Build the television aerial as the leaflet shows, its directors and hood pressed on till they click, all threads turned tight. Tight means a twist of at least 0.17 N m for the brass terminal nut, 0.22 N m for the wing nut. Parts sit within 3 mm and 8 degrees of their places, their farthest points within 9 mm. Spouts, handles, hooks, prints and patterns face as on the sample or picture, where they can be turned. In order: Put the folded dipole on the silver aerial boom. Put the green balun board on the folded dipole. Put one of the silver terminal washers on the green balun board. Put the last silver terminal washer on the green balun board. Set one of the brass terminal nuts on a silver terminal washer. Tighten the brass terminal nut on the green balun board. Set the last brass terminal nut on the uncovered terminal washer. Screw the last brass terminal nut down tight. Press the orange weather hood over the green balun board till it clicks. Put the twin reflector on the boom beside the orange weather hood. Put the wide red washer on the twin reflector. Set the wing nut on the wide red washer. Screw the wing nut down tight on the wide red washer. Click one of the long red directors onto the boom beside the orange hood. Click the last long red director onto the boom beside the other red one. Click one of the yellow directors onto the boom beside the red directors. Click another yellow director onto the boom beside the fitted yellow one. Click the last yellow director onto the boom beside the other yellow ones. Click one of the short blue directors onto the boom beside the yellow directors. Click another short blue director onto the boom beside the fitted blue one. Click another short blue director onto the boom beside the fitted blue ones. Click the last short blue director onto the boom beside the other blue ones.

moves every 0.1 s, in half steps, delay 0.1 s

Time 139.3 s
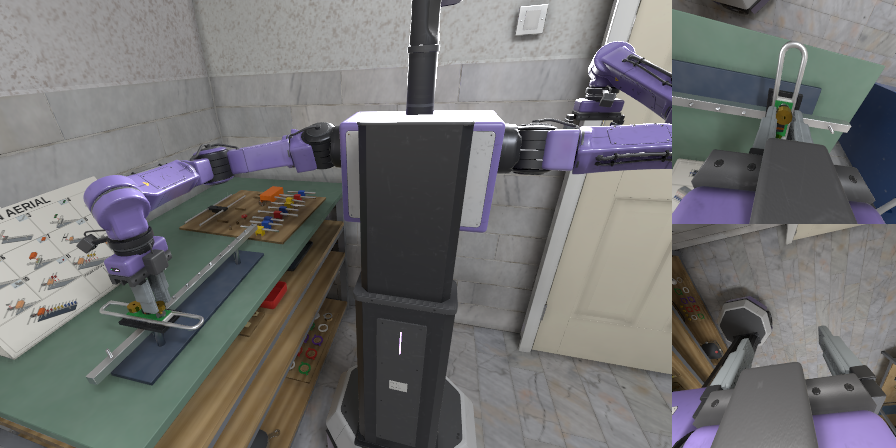C527 R673566476500600500596500473094e674542398 L409604372500600500475500403023e418558455

L500512500
L500512500
L500512500
L500510500
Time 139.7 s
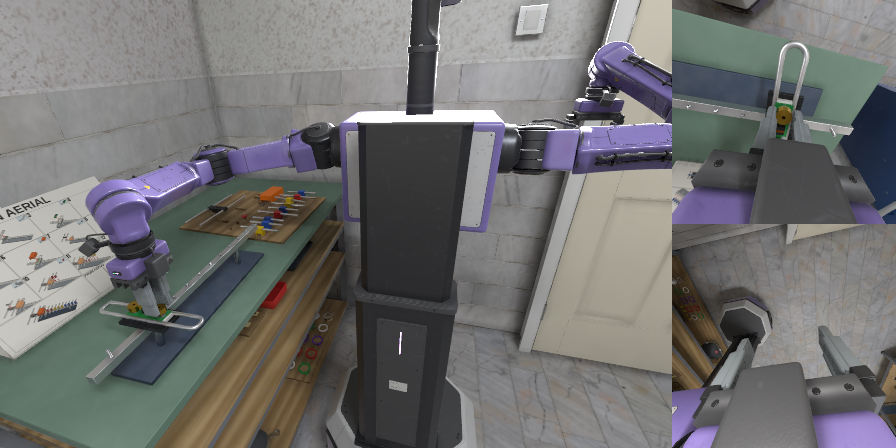C527 R673566476500600500596500473094e674542398 L409606372500600500475500403023e418558455

L500500500
hold
hold
hold
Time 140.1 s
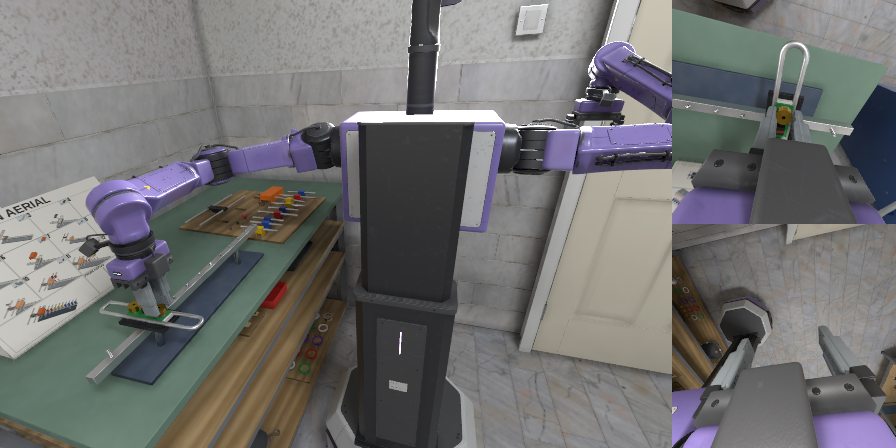C527 R673566476500600500596500473094e674542398 L409606372500600500475500403023e418558455

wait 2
L500500500500548500500
L500500500500594500500
L500500500500634500500
L500500500500648500500
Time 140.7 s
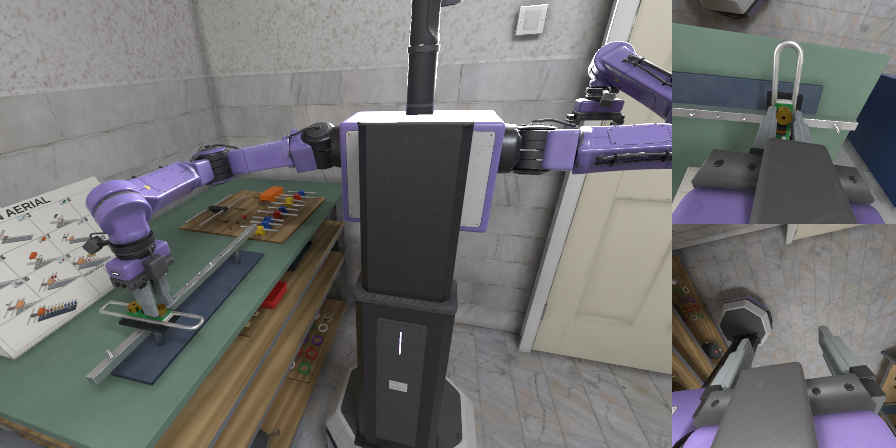C527 R673566476500600500596500473094e674542398 L409606372500600500458500409023e418558455

L500500500500654500500
L500500500500656500500
L500500500500658500500
L500500500500658500500
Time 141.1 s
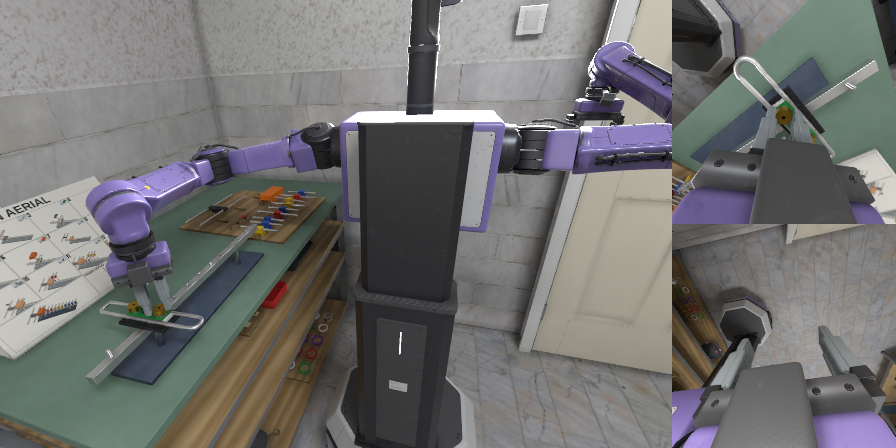C527 R673566476500600500596500473094e674542398 L409606372500600500406500467023e418558455

L500500500500658500500
L500500500500656500500
L500500500500656500500
L500500500500656500500
